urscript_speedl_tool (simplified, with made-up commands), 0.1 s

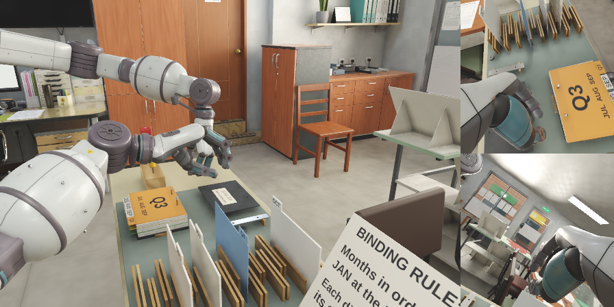R -38 303 739, 63 74 23, 69 -67 28, 14, tips 22 41 153, 34 75 155, 9 75 154. L -138 420 1027, -43 85 28, -49 -49 72, 18, tips 21 -39 153, 30 -77 154, 6 -77 155. Base. Camera 1351, -1 34 94, 100 2 0

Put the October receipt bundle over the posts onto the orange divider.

right: speedl(in_tool([-0.162, 0.111, 0.100, 0.70, -0.03, 0.02]), a=5)
right: rq_move(226)
right: set_thumb([0.000, 0.000, 0.000])
right: set_index([0.000, 0.000, 0.000])
right: set_middle([0.000, 0.000, 0.000])
left: speedl(in_tool([0.000, 0.000, 0.000, 0.00, 0.00, 0.00]), a=5)
left: rq_move(217)
left: set_thumb([0.000, 0.000, 0.000])
left: set_index([0.000, 0.000, 0.000])
left: set_middle([0.000, 0.000, 0.000])
set_base([0.000, 0.000, 0.00])
